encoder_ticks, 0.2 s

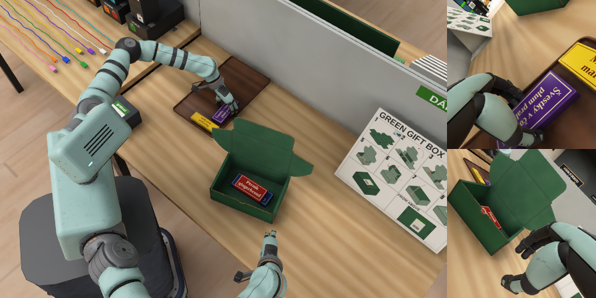R joints 59 94 -50 108 145 -48 -36, 501 -277 164, 12 22 -97, 48 84 26, 36, tips 13 15 104, 17 63 105, 4 64 105. L joints 71 78 -77 82 137 -46 -40, 566 346 18, 0 0 -100, -62 79 0, 45, tips 13 -10 104, 18 -68 105, 4 -68 105. Torso joints 189. Base. Camera 275 -615 1356, 15 50 -85, 96 -29 -1
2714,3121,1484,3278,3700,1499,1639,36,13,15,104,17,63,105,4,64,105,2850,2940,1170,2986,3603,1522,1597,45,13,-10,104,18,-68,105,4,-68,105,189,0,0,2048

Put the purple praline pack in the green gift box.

2714,3121,1485,3278,3700,1500,1639,37,13,14,104,17,63,105,4,63,104,2853,2943,1171,2989,3603,1520,1601,30,14,-22,103,18,-60,104,4,-63,104,189,0,0,2048
